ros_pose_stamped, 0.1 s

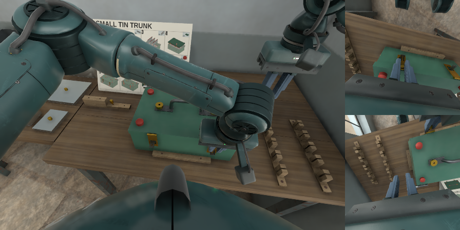R 418 -250 1021, 0 0 -100, 14 99 0, 19. L 321 -115 912, 25 -1 -97, 14 99 3, 11. Base. Head 0 48. Camera 108 0 1280, 67 0 -74, 0 -100 0
right_pose: {position: {x: 0.4184, y: -0.2499, z: 1.0213}, orientation: {x: -0.068, y: -0.998, z: 0.000, w: 0.001}}
right_gripper: {position: 0.0190}
left_pose: {position: {x: 0.3210, y: -0.1154, z: 0.9123}, orientation: {x: 0.069, y: 0.990, z: 0.005, w: 0.124}}
left_gripper: {position: 0.0114}
base: {forward: 0.0000, left: 0.0000, turn_left: 0.000}
head: {pan: 0.000, tilt: 0.839}

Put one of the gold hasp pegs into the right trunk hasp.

right_pose: {position: {x: 0.4184, y: -0.2500, z: 1.0213}, orientation: {x: -0.068, y: -0.998, z: 0.000, w: 0.001}}
left_pose: {position: {x: 0.3210, y: -0.1155, z: 0.9053}, orientation: {x: 0.070, y: 0.990, z: 0.007, w: 0.123}}
left_gripper: {position: 0.0000}
head: {pan: 0.001, tilt: 0.839}
